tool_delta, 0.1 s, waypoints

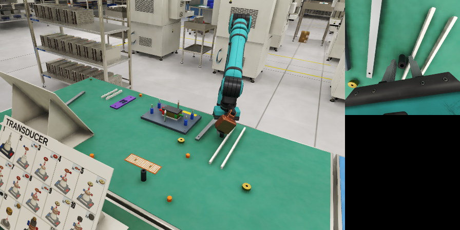R 273 627 950, 0 100 0, 100 0 0, 33. Camera 1460, 3 50 86, 100 -6 0

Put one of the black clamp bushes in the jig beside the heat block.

R501500499500500502467
